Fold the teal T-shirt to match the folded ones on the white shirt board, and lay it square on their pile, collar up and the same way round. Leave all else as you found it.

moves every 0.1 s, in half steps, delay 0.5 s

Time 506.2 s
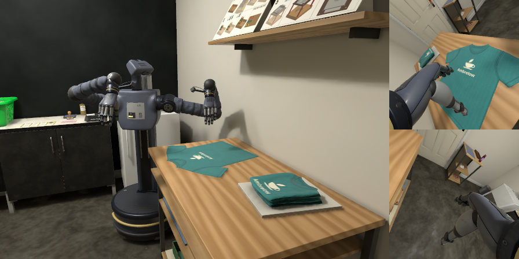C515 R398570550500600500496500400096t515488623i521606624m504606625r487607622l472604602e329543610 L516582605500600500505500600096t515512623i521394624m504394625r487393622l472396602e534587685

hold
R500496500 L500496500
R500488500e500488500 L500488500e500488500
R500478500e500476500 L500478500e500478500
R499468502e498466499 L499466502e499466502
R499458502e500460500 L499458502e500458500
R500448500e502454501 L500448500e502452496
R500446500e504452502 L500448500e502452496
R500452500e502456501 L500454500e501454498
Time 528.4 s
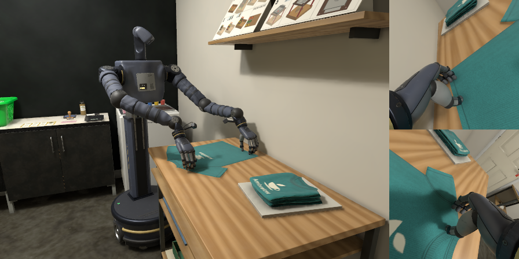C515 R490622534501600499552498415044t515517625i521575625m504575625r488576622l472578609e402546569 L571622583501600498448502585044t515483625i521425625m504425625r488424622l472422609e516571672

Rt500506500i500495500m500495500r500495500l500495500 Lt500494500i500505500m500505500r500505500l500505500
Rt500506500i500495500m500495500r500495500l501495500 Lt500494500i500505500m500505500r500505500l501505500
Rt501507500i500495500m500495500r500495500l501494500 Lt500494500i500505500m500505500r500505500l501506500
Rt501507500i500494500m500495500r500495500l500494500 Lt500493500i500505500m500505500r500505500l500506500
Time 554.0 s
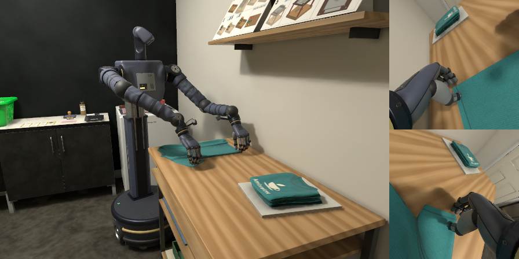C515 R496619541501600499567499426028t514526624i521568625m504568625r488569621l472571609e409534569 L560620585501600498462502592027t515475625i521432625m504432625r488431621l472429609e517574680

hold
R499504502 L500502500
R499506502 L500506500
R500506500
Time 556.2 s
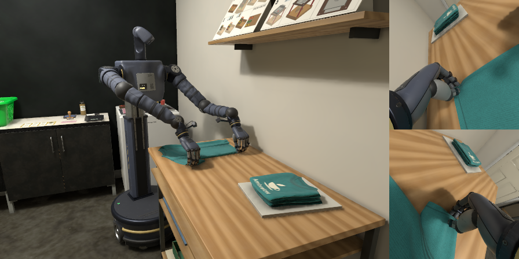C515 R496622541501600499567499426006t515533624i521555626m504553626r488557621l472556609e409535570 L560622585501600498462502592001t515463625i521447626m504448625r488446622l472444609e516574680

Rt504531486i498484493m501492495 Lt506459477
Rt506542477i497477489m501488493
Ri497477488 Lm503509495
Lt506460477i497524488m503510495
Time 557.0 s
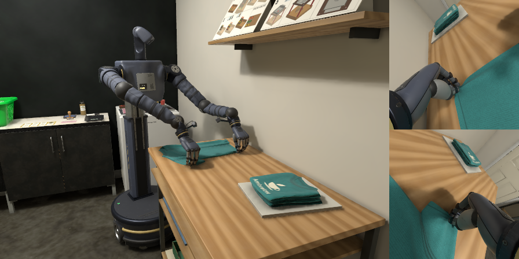C515 R496622541501600499567499426000t515538625i521549625m505548626r488547622l472549609e409535570 L560622585501600498462502592000t514459624i522447626m502451624r488453622l472451609e516575680

hold
hold
R498494499498500499500 L500502500500498500500
R499482502496500498500 L499496502498498499500
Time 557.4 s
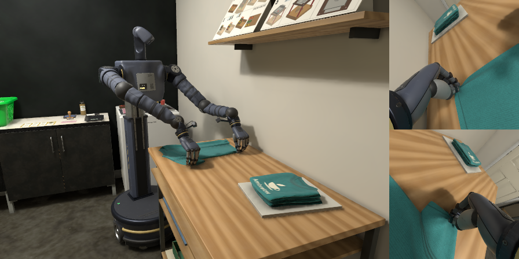C515 R496622541501600499567498426000t514539624i522548625m503548626r488547621l472549609e409535570 L560621585501600498462502592000t515459624i522447626m503450625r488453622l472451609e516575680

R499474502496500498500e485494489 L501492503496500498500
R498470504496500498500e485492489 L500490504494500498500
R498468506494500498500e487486490 L498486504493500497500i497526487
R497466507494500498500 L498486504493500497500m502512494
R495466511494500498500 L498484504493500497500
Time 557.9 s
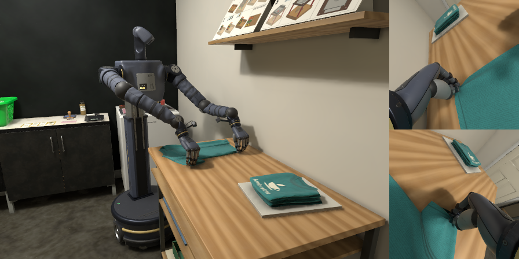C515 R496619541502600497567497426000t514539624i522548625m503548626r488547621l472549609e408534569 L559621585501600497461503592000t514458624i521447626m503450625r488453622l472451609e516575680

R496464514494500498500 L497486507492500499500
R495462517493502497500 L497486507492500499500
R492462523493500497500 L496486509493500497500
R491464526492500499500 L495486511493500497500
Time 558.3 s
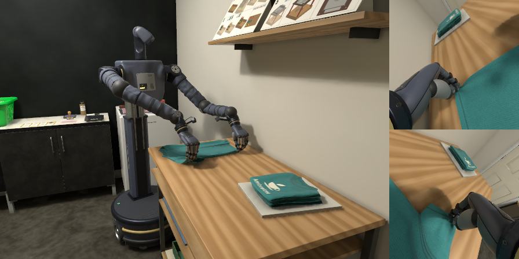C515 R496613542503600494567494426000t514539624i522548625m503548626r488547621l472549609e405531567 L559618585503600493461508592000t515457624i522447627m503450625r488453622l472451609e516576684

R488464528494500499500 L497484512491500496500
R488466532494500498500 L496486514490500498500
R487468536493500497500 L494488515490502498500
R485472539492500499500 L493490517491502496500
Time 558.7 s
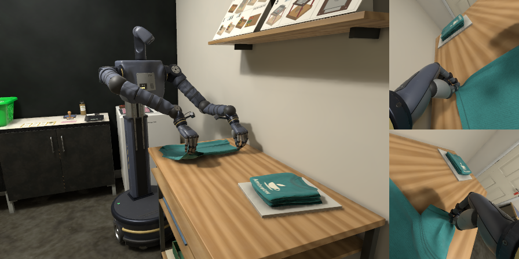C515 R494604546505599488567487426000t514539624i522548625m503548626r488547621l472549609e402526565 L559615587505599486461515591000t514455623i522447627m502450625r488453622l472451609e516577688

R484474541492500499500 L495490517491500496500
R485478544493500497500 L495492517491500496500
R485482546493500497500 L493492517490500498500
R483486545493500497500 L493494517490500498500
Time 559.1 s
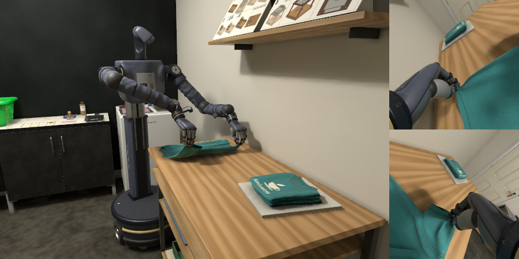C515 R492597553507598482566482427000t514539624i522548625m503548626r488547621l472549609e400521563 L558612590507598479462522590000t514454623i522447627m502450625r488453622l472451609e516579694

R483490545492500499500 L493494517491500496500
R485494546492500499500 L494496519493500497500
R485498544493500497500 L494498519493500497500
R484502541494500498500 L493500517492500499500
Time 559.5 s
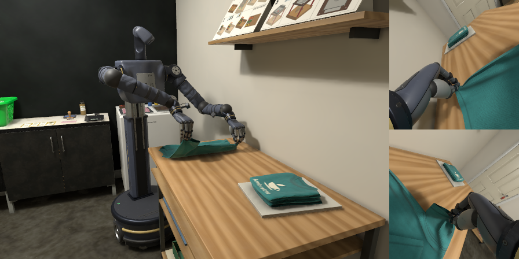C515 R488593563509597477566477428000t514539624i522548625m503548626r488547621l472549609e399518563 L557610593510596472463530588000t514454623i522447627m502450625r488453622l472451609e514581701

R485504539494500499500 L494500515492500499500
R489504536494500499500 L496500514493500497500
R490506533494500498500 L496502514493500497500
R490508528494500498500 L495502511494500498500
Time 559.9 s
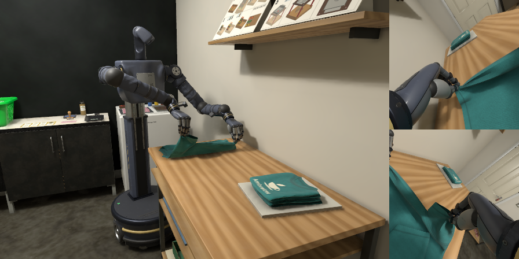C515 R486591571511595472565472430000t514539624i522548625m503548626r488547621l472549609e401518564 L556609596512594467464535586000t514454623i522447627m502450625r488453622l472451609e513582707

R490508528496500498500 L496504509494500498500
R490508524496500498500 L496504509494500498500
R492508518 L497504507
R497506512 L498500504498500499500
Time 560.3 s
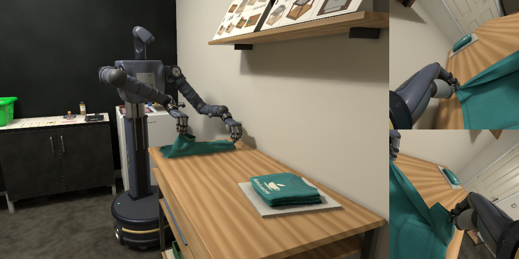C515 R483592579513594467565467431000t514539624i522548625m503548626r488547621l472549609e404520565 L555609599514591461464541584000t514454623i522447627m502450625r488453622l472451609e511583712

hold
hold
R498500499
R498500499498500499500
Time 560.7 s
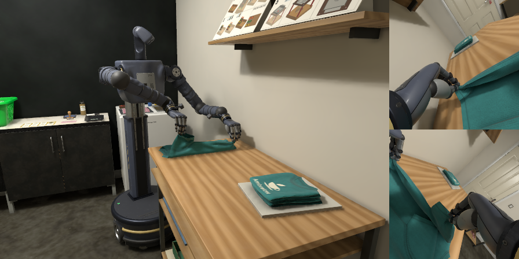C515 R481594583514593465564465432000t514539624i522548625m503548626r488547621l472549609e406522566 L554610601515590459465544583000t514454623i522447627m502450625r488453622l472451609e509584715

hold
hold
hold
hold
R499500502
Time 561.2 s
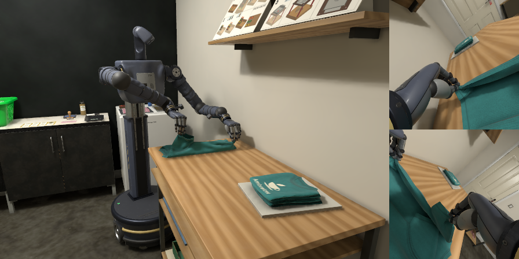C515 R481594584513593465564465432000t514539624i522548625m503548626r488547621l472549609e407522567 L554610601515590458465544582000t514454623i522447627m502450625r488453622l472451609e509584715

R497502507 L498502504498500499500
R494506513498500499500 L498502506496500498500
R495510517496500498500 L497504507496500498500
R494512519496500498500 L497502507496500498500
R493514521496500500500 L496504509494500498500
R492516523494500499500 L498506510494500499500
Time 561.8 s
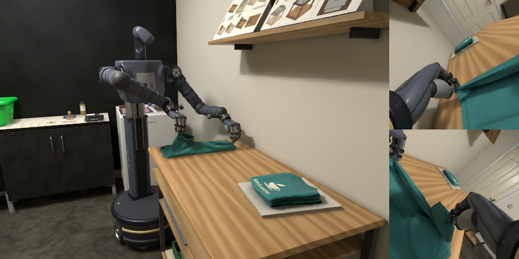C515 R481594584514592464564464432000t514539624i522548625m503548626r488547621l472549609e407522567 L554610601515590458465544582000t514454623i522447627m502450625r488453622l472451609e509584715

R490520522494500498500 L498506510494500499500
R490522522494500498500 L498506510493500497500
R492524523494500498500 L496508509493500497500
R493526521494500498500e523518518 L497510507493500497500
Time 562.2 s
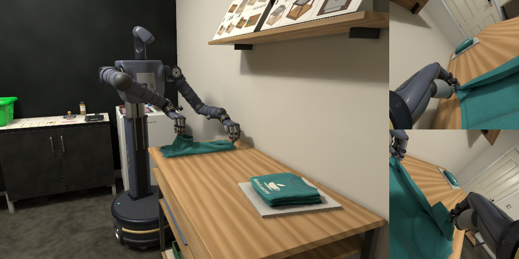C515 R479597587514592462564462433000t514539624i522548625m503548626r488547621l472549609e410525569 L553611602516588456465547581000t514454623i522447627m502450625r488453622l472451609e508584718

R492528518494500498500e526508520 L497512507494500498500
R493528517494500499500e529506523 L497510507494500498500
R495528515494500499500e530508526 L498510506493500497500
R495528511494500498500e526508525 L498510506493500497500
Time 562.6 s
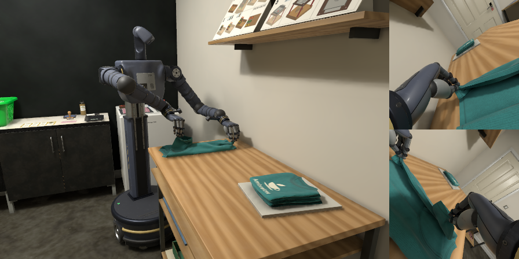C515 R478601592516590458563459435000t514539624i522548625m503548626r488547621l472549609e413530572 L553612604518585451466552578000t514454623i522447627m502450626r488453622l472451609e506584721

R496528509494500498500e523512523 L498508504494500498500
R497526507494500498500e521512522 L499508502494500498500
R498524506496500498500e518508519 L499510502494500499500
R498520504496500498500e514510517 L499508502494500499500
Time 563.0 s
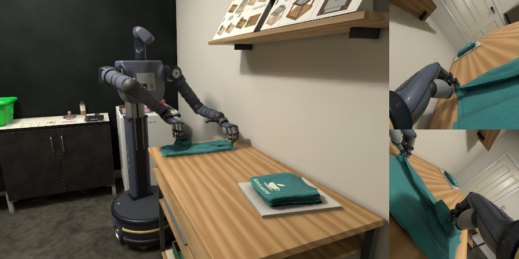C515 R476607596517587454563455437000t514539624i522548625m503548626r488547621l472549609e419532576 L552614606519582446467557575000t514454623i522447627m501450626r488453622l472451609e505585723

R498518504496500498500e511508514 L497506501496500498500
R499516502e510508513 L497504501496500498500
hold
L500502500
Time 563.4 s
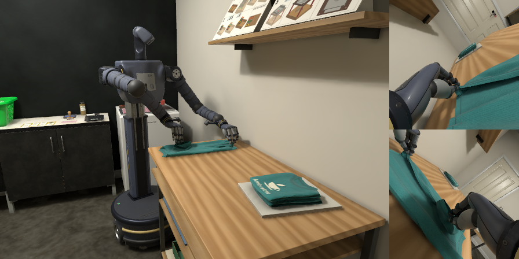C515 R476613598518585451562451439000t514539624i522548625m503548626r488547621l472549609e424534581 L552616606521580443468560573000t514454623i522447627m501450626r488453622l472451609e505585725

hold
hold
R500500500498500499500
hold
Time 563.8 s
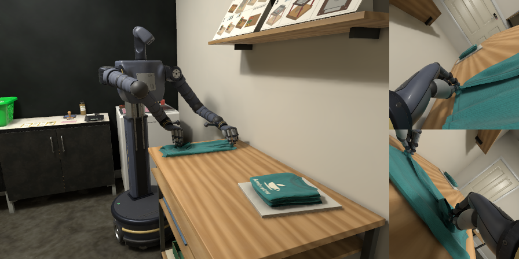C515 R476616598519584450562450439000t514539624i522548625m503548626r488547621l472549609e425535583 L552617606521578441469563571000t514454623i522447627m501450626r488453622l472451609e505584725

hold
R500492496 L500498500
R501484494 L501498498
R502480490e490490487 L501498498
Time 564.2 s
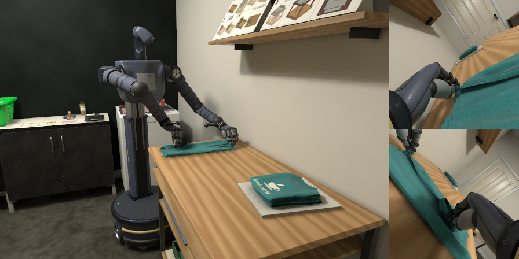C515 R476616598519584450562450439000t514539624i522548625m503548626r488547621l472549609e426535583 L552617606521578441469563571000t514454623i522447627m501450626r488453622l472451609e505584725

R504480491e490490487 L501498498
R503480488e492484488 L501496498
R504480486e492482488 L501496498
R505484485e489488486 L499498497
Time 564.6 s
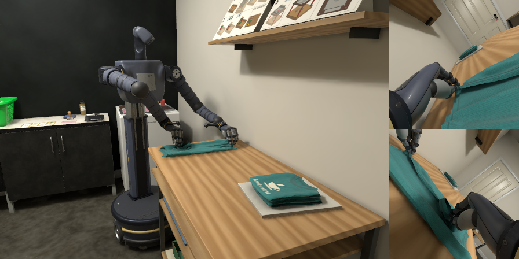C515 R476615598519584449561449440000t514539624i522548625m503548626r488547621l472549609e425534583 L552617606521578441469563571000t514454623i522447627m501450626r488453622l472451609e505584725

R507488483 L500498496
R508494482
R506500481
R505504485
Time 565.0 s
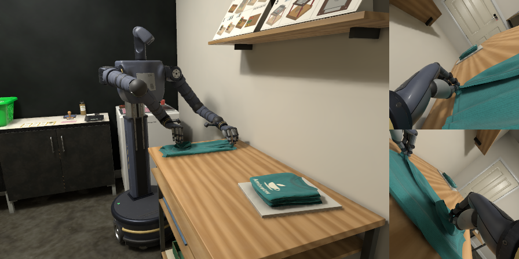C515 R477611595519584449561449440000t514539624i522548625m503548626r488547621l472549609e423531580 L552617606521578441469563571000t514454623i522447627m501450626r488453622l472451609e505584725

R505506489 L500502500
R502508494e502498501
R499510497e505500504
R499512502e508504508 L500500500
